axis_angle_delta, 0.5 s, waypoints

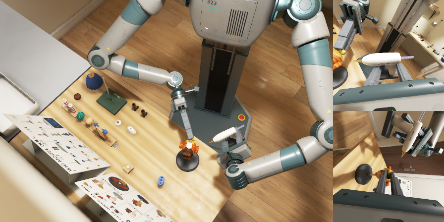R 437 -25 159, 77 54 -33, 38 2 93, 15. L 389 136 197, -84 -21 -50, -49 67 56, 48. Base. Camera 978 92 1423, -44 -18 -88, -32 95 -3

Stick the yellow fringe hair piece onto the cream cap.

right position: 0.3 0.0 -0.3; rotation: 0.12 0.10 -0.99 0.4; gripper: 3.0
left position: 0.1 -0.1 0.1; rotation: 0.55 -0.83 -0.11 0.4; gripper: 4.8
base: 0.0 -0.1 0.0
